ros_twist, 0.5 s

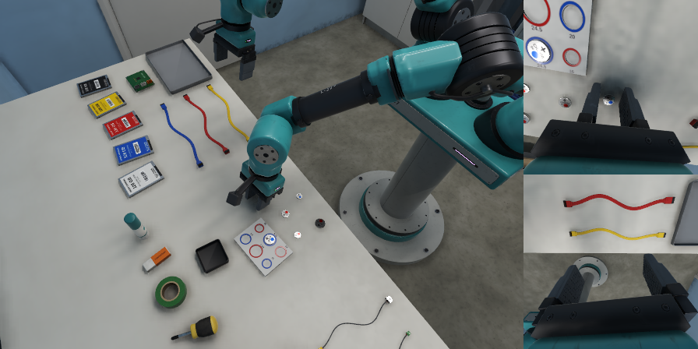R 662 -356 174, 18 3 -98, 16 -99 0, 94. L 778 -54 23, 20 3 -98, 15 -99 0, 32. Camera 967 275 702, -29 -47 -83, -84 54 -1

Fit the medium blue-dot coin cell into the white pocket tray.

right_twist: {linear: {x: 0.000, y: 0.000, z: 0.000}, angular: {x: 0.00, y: 0.00, z: 0.00}}
right_gripper: {position: 0.094}
left_twist: {linear: {x: 0.000, y: 0.000, z: -0.011}, angular: {x: 0.00, y: 0.00, z: 0.00}}
left_gripper: {position: 0.032}
